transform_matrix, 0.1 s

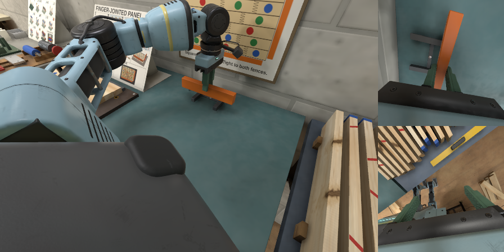R 306 -305 1158, 0 0 -100, 0 -100 0, 110. L 532 485 927, 0 0 -100, -93 -38 0, 23. Base. Head 57 44. Camera 182 69 1241, 39 61 -69, 84 -54 0
right matrix: 1.000 0.000 0.000 0.306 0.000 -1.000 0.000 -0.305 0.000 0.000 -1.000 1.158; gripper: 0.110
left matrix: 0.375 -0.927 -0.002 0.532 -0.927 -0.375 0.005 0.485 -0.005 0.000 -1.000 0.927; gripper: 0.023
base: 0.000 0.000 0.000
head: 0.998 0.765

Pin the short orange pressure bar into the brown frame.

right matrix: 1.000 0.000 0.001 0.305 0.000 -1.000 0.000 -0.306 0.001 0.000 -1.000 1.158
left matrix: 0.469 -0.883 -0.003 0.508 -0.883 -0.469 0.000 0.496 -0.002 0.003 -1.000 0.959; gripper: 0.014
